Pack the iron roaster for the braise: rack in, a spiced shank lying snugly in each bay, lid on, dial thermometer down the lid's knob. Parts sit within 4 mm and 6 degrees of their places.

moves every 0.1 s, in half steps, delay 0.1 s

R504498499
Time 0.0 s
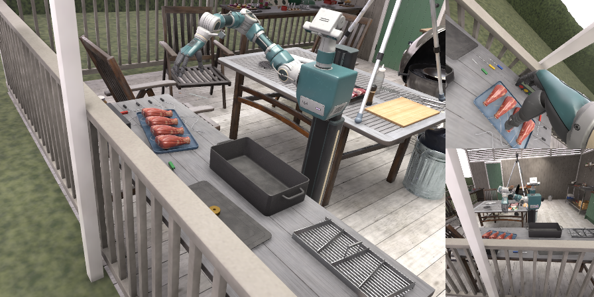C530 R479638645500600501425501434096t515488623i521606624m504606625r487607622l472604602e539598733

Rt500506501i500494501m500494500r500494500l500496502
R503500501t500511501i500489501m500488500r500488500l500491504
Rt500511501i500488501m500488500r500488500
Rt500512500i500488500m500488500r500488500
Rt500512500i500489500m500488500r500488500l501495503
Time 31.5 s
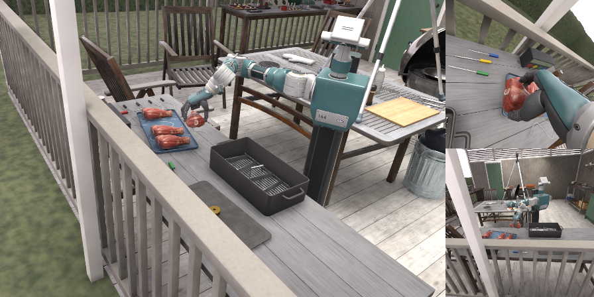C530 R493679613499600500401499486069t515507626i524592626m506590625r490543555l478542551e529642697

R594500415499436498500
R594498415499436498500e477502465
R596498416499436498500e471502457
R597498418499436498500e469498451
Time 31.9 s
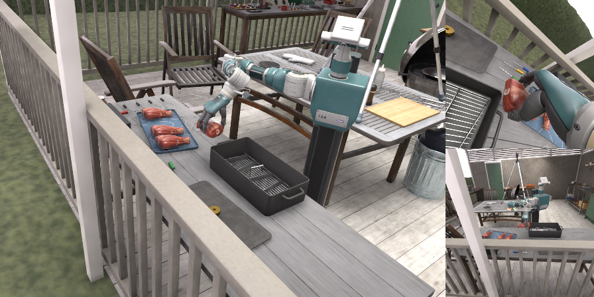C530 R512679595500600500418500443069t515507626i524592626m506589625r490543555l478542551e524642690

R598496420499436498500e468494445
R602498422499436498500
R604498425499434498500
R605498427500434500500
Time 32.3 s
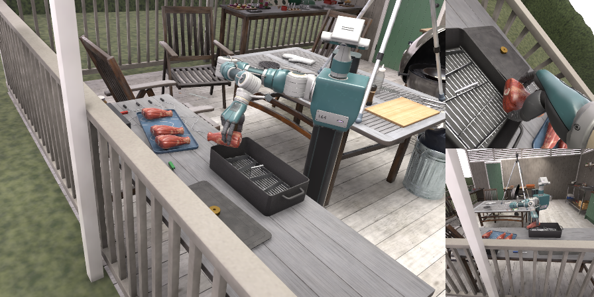C530 R532679579500600500452500412069t515507626i524592626m506589625r490543555l478542551e516641676

R606496429500434500500
R606498429499436498500e477490405
R606498429499436498500e480492398
R606498431499436498500e486492394
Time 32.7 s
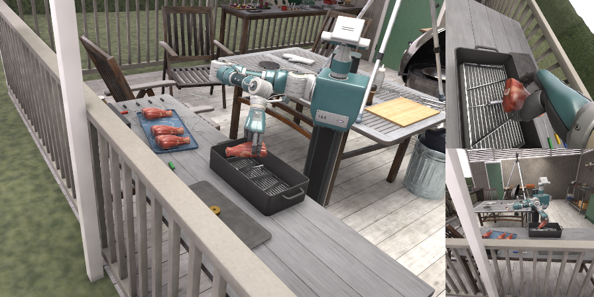C530 R554679563500600501498501400069t515507626i524592626m506589625r490543555l478542551e510639654

R602504434499438498500e494500391
R594508439497442499500e501502398
R567516457497460499500e506508426
R538520477498478501500e503510462
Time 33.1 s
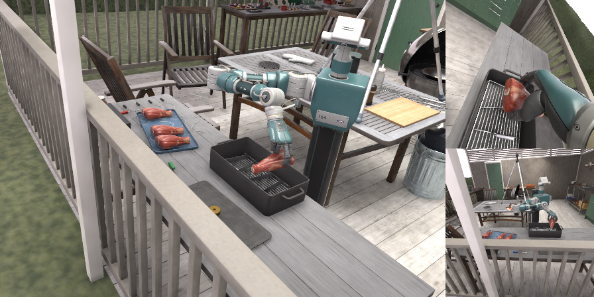C530 R574681550500600500541500409069t515507626i524592626m506590625r490543555l478542551e510639632

R517516493500490500500e503506483
R508506497
R506502498
R504498499
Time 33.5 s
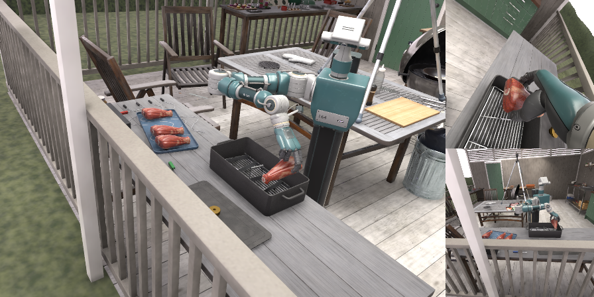C530 R577684548500600501547501412069t515507626i524592626m506589625r490543555l478542551e510640630

hold
hold
R503496501498498501500
R503500501
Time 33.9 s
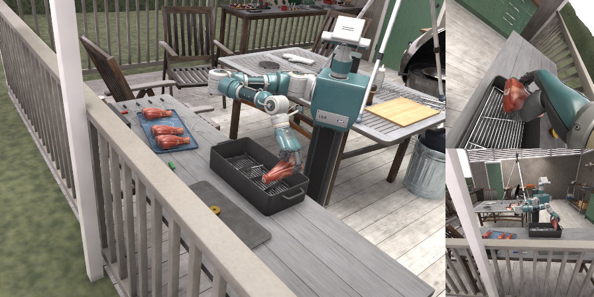C530 R577684548500600501547500412069t515507626i524592626m506589625r490543555l478542551e510640630

R503514505
R503532512t501531495i498483499m501484497
R503550512
R502562506
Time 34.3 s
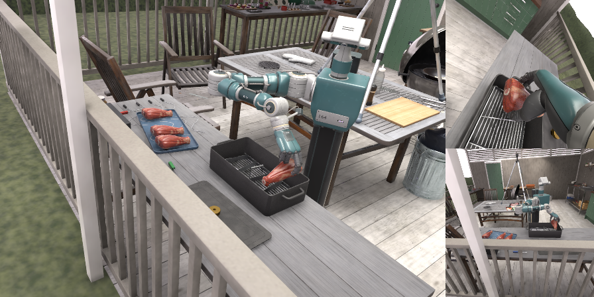C530 R577689549500600500548500412069t515506625i524591626m507589625r490543555l478542551e510643631

R503568501498500501500
R503566501
R504552502
R501538502
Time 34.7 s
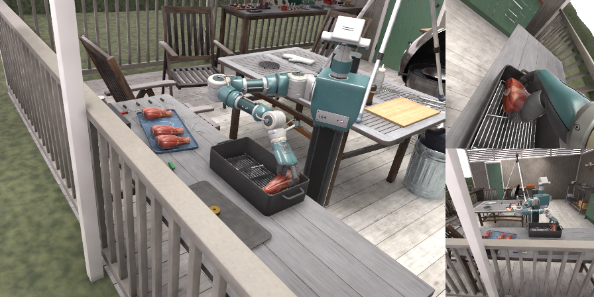C530 R577703549500600500548500412069t515506625i524591626m507589625r490543555l478542551e511649631

R503528501
R503520501e500502500
R504512502
R503506501
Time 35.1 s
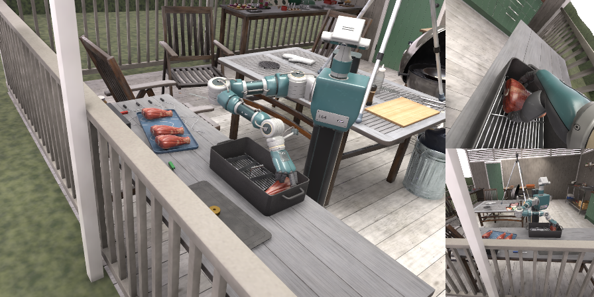C530 R577709549500600500548500412069t515506625i524591626m507589625r490543555l478542551e511650631

hold
hold
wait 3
R501500502
hold
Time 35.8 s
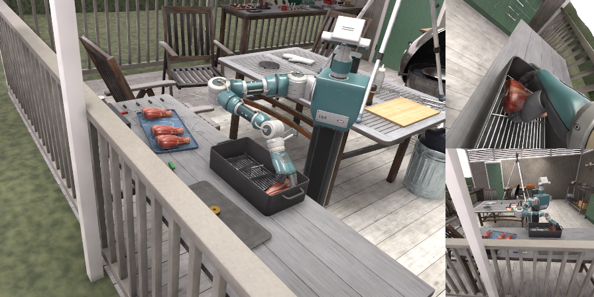C530 R577710549500600499548499412069t515506625i524591626m507589625r490543555l478542551e511651631

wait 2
R503500501t500517499i499492500m500493499
Rt499500500i500500501m500499500
Rt500499500i500501500m500501500
Rt500499500i500501500m500501500
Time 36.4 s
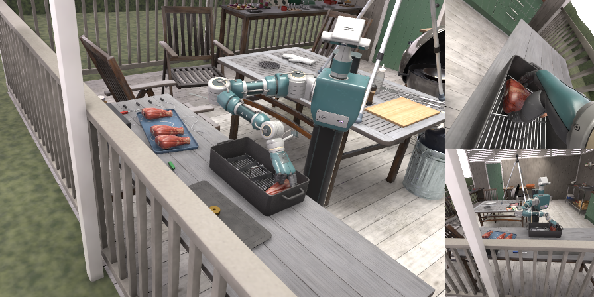C530 R577710549500600499548500412072t515504625i524592626m507590625r490543555l478542551e511651631

Rt500499500i500502500m500502500
Ri500502500m500502500
R502488503
R502470503i500499500
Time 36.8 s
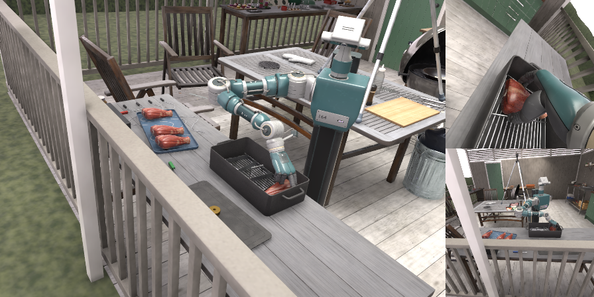C530 R577709549500600499548499412076t515502625i524594626m507592625r490543555l478542551e511651631

R503448501t500499500i500499500m500502500r500498502l500499502
R504426499t500498500r500499503l500499503
R503414501502500499500i500501500m499502501r500498507l501498506
R503414501l500500504
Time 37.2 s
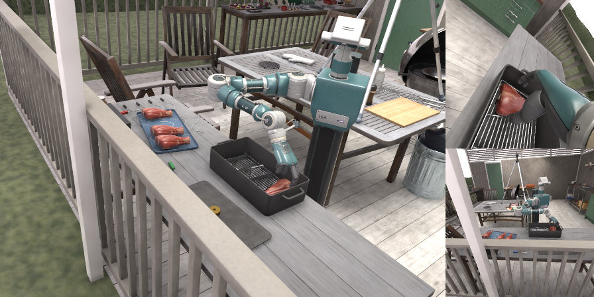C530 R577695549500600500548500412079t515500625i524594626m507594625r490541559l478540554e510645631

R503426501t500499500r500499503l500500502
R503446501r500500502l500500502
R503468501r500500502
R503486501e501488502
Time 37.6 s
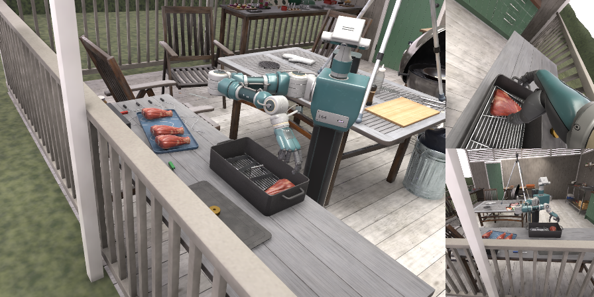C530 R577684549500600500548500412080t515499625i524594626m506595626r490540564l478540557e510641631

Rr500500502l501500501
hold
Rl500500501
Rl500499501 B500498500
B499493500
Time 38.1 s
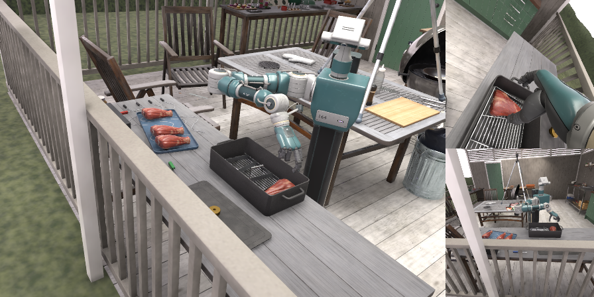C530 R577683549500600500548500412080t515499625i524594626m506595626r490540566l478540559e510640631

B498486500
B496479500
B495471500
B494465499
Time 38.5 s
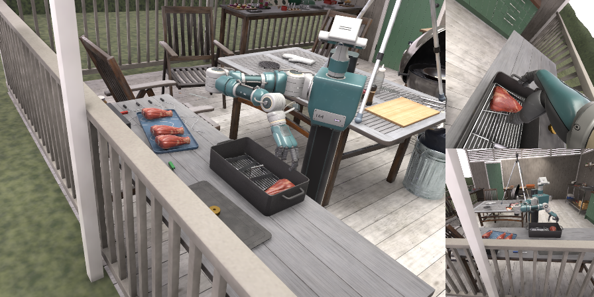C530 R572683553500600500548500412080t515499625i524594626m506595626r490540566l478539559e503640636

B494460499
B493456500
B493452500
B492449500
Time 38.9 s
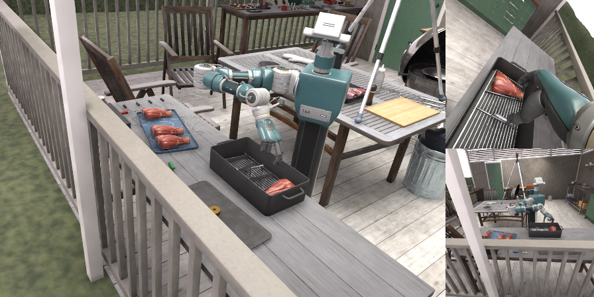C530 R557683563500600500548500412080t515499625i524594626m506595626r490540566l478539559e488640647

B492447499
B492447500
B492448500
B492449500
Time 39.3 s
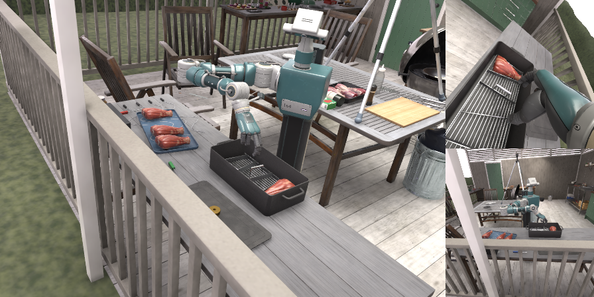C530 R538683576500600500548500412080t515499625i524594626m506595626r490540566l478539559e469640659

B492452499
B493455499
B493460500
B494465500
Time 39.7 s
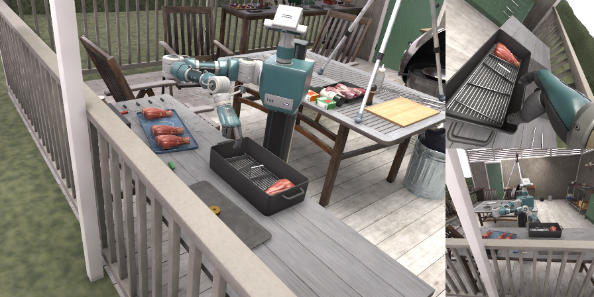C530 R521683588500600500548500412080t515499625i524594626m506595626r490540566l478539559e453640670

B496472500
B497478500
B498485500
B499492500
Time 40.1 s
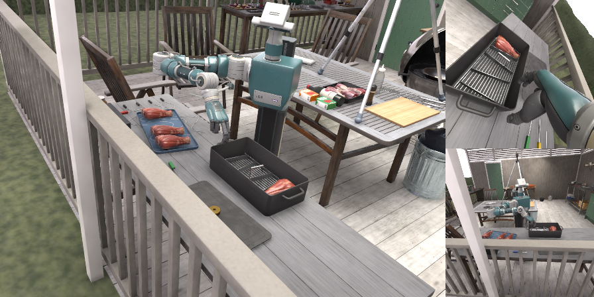C530 R511683594500600500548500412080t515499625i524594626m506595626r490540566l478539559e445640676

hold
hold
hold
hold
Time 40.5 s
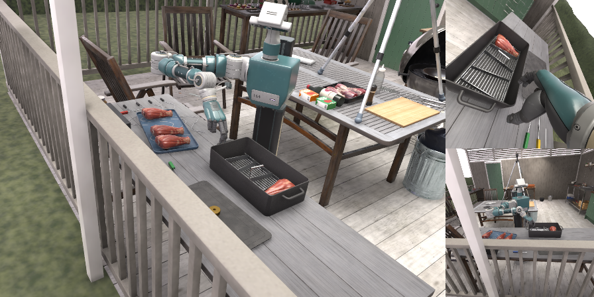C530 R511683594500600500548500412080t515499625i524594626m506595626r490540566l478539559e444640676

R498500504t500498500i500502500m500502500
R480500513500498500500t500494500i500505500m500505500
R460502527500496500500
R433504543500494500500
